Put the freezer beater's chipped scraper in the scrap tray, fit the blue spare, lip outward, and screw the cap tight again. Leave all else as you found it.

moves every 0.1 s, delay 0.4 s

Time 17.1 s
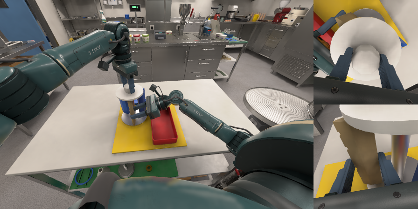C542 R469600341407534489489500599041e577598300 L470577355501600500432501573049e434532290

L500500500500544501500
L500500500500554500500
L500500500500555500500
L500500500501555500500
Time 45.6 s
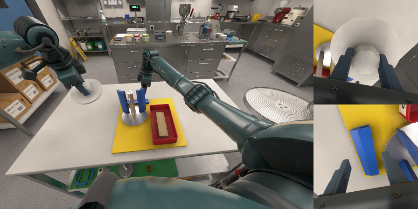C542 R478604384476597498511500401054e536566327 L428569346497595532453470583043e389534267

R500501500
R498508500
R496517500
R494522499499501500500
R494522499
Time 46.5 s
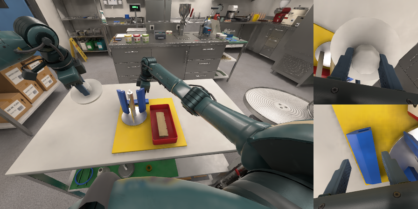C542 R476613384476597497510500401054e534567326 L428569346497595532453470583043e389534267

R499504500
hold
hold
R500500500500500500460
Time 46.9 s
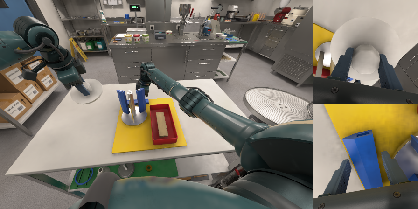C542 R474619384476597497510500401054e532569325 L428569346497595532453470583043e389534267

R500500500500500500460
R500500500500500500460
R500499500500500500460
R500499500500500500490
R500500500500500500490
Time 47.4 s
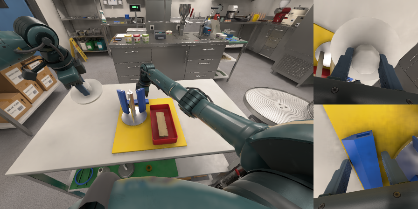C542 R474619384476597497510500401049e532569325 L428569346497595532453470583043e389534267

R500495500500500500490
R500486500
R500475500e501495502
R501465500e501492503
R502455500
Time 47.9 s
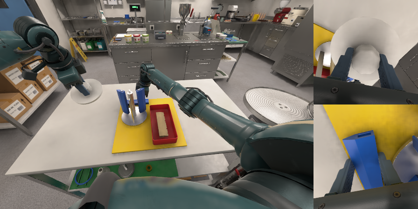C543 R474619384476597497510500401041e532569325 L428569346497595532453470583043e389534267

R503445501
R502442500502493503500
R502444498505481508500
R501452496508471512500
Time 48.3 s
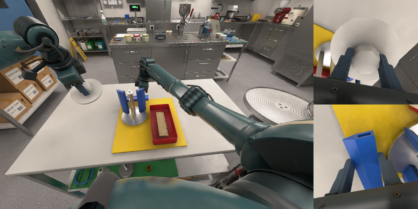C543 R473607384476597497510500401041e532564326 L428567346497595532453470583043e388532267

R500462494511465514500
R499471490514462515500
R499475487517462517500
R500477485519463517500e516516498
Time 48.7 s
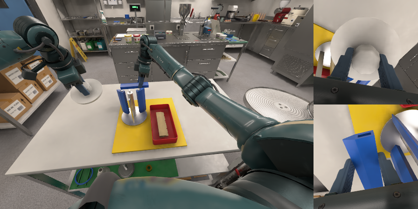C543 R475583384471596497523504403041e534555329 L428567346497595532453470583043e388532267

R500479483520464517500e515516497
R499481480522465517500
R500483479525467517500
R501484478527469517500
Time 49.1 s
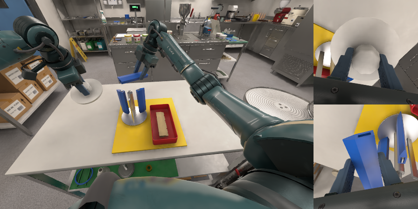C543 R474569380452588495566532432041e542556330 L428567346497595532453470583043e388532267

R501484477528470517500
R500484477529471517500
R500485477530473517500e510520490
R501485477532475518500e508521489
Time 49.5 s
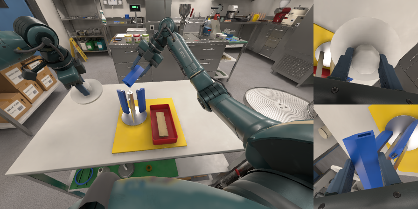C543 R475564373437577493576561480041e550566329 L428569346497595532453470583043e389534267

R501484477534477518500e508521489
R502484477535479518500e508519489
R502484477536480518500e506519487
R500485476536483518500e503519486
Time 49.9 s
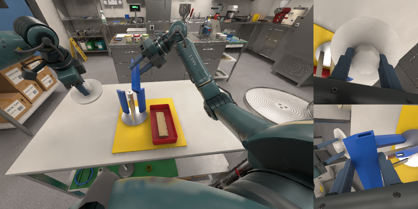C542 R475556362420560491550573547041e556574325 L428569346497595532453470583043e389534267

R498486474534486517500e501520486
R492494476529490514500e497519487
R483506483520493509500e492517487
R480512491511496505500e490513489
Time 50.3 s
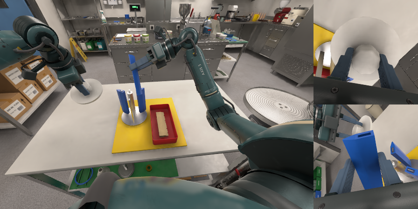C543 R476547351409541490510544589041e559580320 L428567346497595532453470583043e388531267

R485511496
R492507498
R497502500500500500500
hold
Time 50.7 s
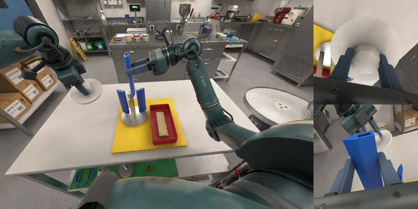C543 R472545342404526489490504599041e558588314 L428566346497595532453470583043e388531267

R500500500
hold
R501501500
R502503500500501500500
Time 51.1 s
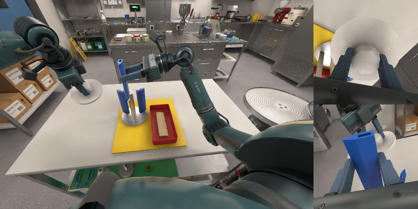C542 R468550341404525489488500599041e556593312 L428569346497595532453470583043e389534267

R502505499
R502506499
R502505499
R501505500
R501506500
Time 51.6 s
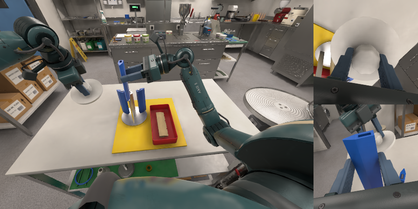C543 R468551341404525489489500599041e557594312 L428569346497595532453470583043e389534267

R500506500
R500505500
R500505500
R500505500
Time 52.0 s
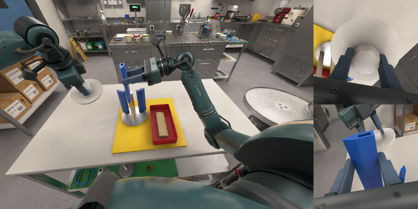C542 R469554341404525490489500599041e558595310 L428569346497595532453470583043e389534267

R500504499
hold
hold
R500510499
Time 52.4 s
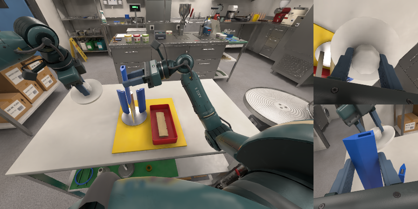C542 R469556341403524490489499599041e559596309 L428569346497595532453470583043e389534267

R500522499
R501534499
R501541499e505518478 L502499500
R501545499e504517477 L511499502499499500500
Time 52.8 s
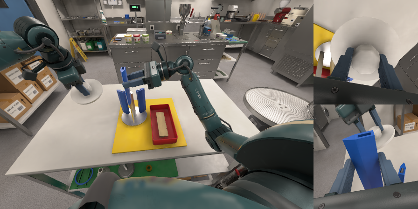C543 R469557341404524490489499599041e559597308 L428569346497595532453470583043e389534267

R501545498e505514478 L521498505497498499500
R501541498e504511481 L532498507493495498500
R501536498 L539498508489492497500
R501526498 L544497508487490497500
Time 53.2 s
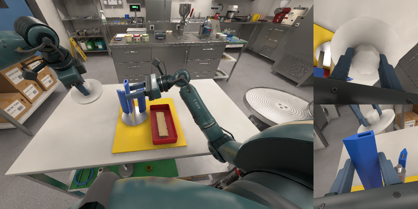C543 R469572341403524490490499599041e561602301 L429569346497595532453471583043e389534267

R501517498 L546497509486489497500
R501512498 L548497510487490497500
R501510498 L548497510489491498500
L540501509494494499500
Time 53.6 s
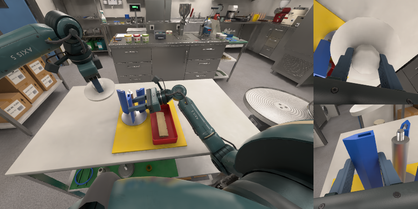C543 R469588341403524490490500599041e563608293 L443569349498598519445483582043e400532276

R501502498 L530505508
L515508505
L506509502
L501506501
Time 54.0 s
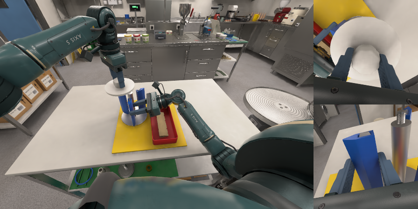C543 R468590340403524490490500599041e562606290 L463565353500600500433499574043e424526287

hold
hold
hold
L501501500
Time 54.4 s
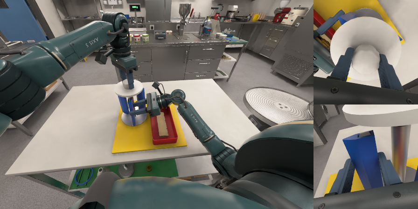C543 R469593341403524490490500599041e563609290 L470571355500600501433499574043e434529289

L500503500499500500500
L500505500
L500505500
L501505500
L500504500
L500504500
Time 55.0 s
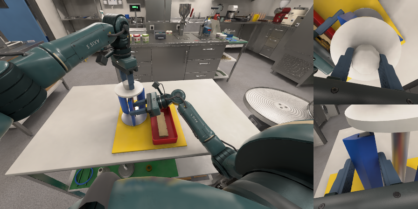C543 R469593341403524490490500599041e563609290 L470572355500600500433500574043e435530290

L500504500
L500504500
hold
L501502500
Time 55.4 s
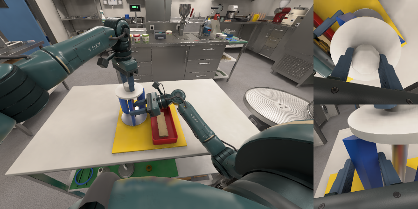C543 R469593341403524490490500599041e563609290 L470574355500600500433500574043e434531290

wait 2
L501502500500523500500
L501502500500546500500
L501502500500555500500
L501502500500555501500
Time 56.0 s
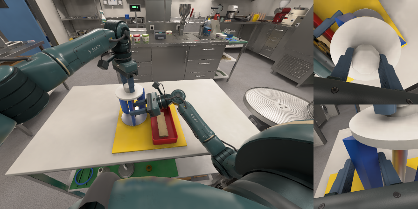C542 R469593341403524490490500599041e563609290 L470576355500600500433500574043e434532290

L501502500501555501500
L501502500501556501500
L501502500501556500500
L501502500501556500500
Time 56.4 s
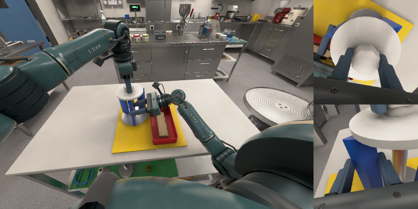C542 R469593341403524490490500599041e563609290 L470576355500600499479501598043e434532290

L501502500501556500500
L501502500501556500500
L500502500501556500500
L500501500501556500500
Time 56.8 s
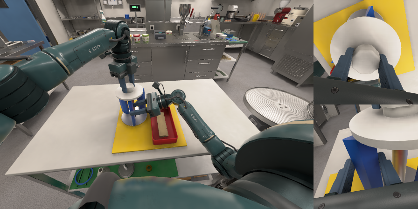C542 R469593341403524490490500599041e563609290 L469576355500600499557501582043e434532290

L500501500500555500500
L500501500500555501500
L500501500500555501500
L500501500500555501500
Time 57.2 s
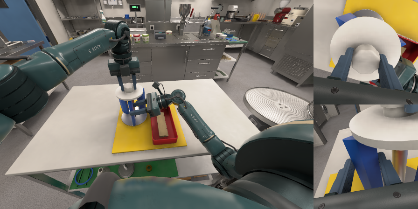C542 R469593341403524490490500599041e563609290 L470576355500600500599500514043e434531290

L500501500501555501500
L500501500501555501500
L500501500501555501500
L500501500501555501500
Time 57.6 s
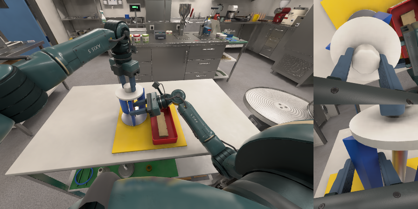C542 R469593341403524490490500599041e563609290 L470576355500600500578500437043e434531290

L500501500501556501500
L500501501502555501500
L500501501502555500500
L500501501502555500500
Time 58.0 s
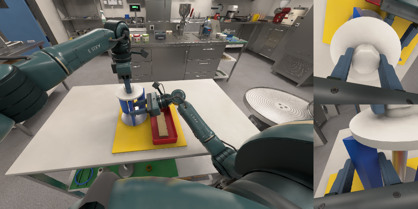C542 R469593341403524490490500599041e563609290 L470576355501600499507499400043e434531290

L500501501501555500500
L500501501501555500500
L500501501501555500500
L500501501501552500500
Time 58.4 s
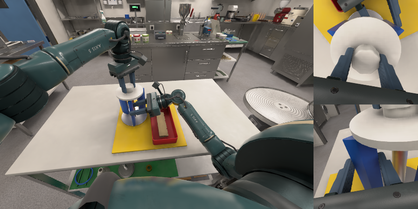C542 R469593341403524490490500599041e563609290 L470576355500600499432499427043e434531290

L500501501501533500500
hold
hold
hold
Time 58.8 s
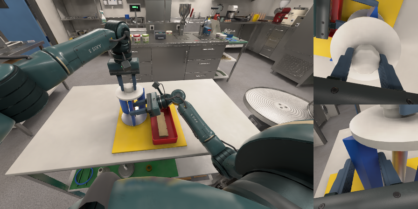C542 R469593341403524490490500599041e563609290 L470576355500600499400500500043e434531290

L500500500500500500500
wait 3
L500500500500500500510
L500500500500500500509
hold
